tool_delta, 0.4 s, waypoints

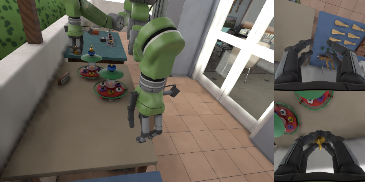R -298 319 831, 0 100 1, 3 1 -100, 0, tips 19 -3 146, 18 4 146, -18 6 146, -18 -4 146. L 57 328 303, 0 100 0, 39 0 -92, 36, tips 18 26 147, 18 -26 147, -18 -26 147, -18 26 147. Base. Camera 611, 7 54 84, 99 -13 0

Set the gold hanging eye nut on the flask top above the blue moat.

R510520499499500498500t499504498i500493497m500493497r500507497 L500500500t500500500i500500500m500500500r500500500 B500500500
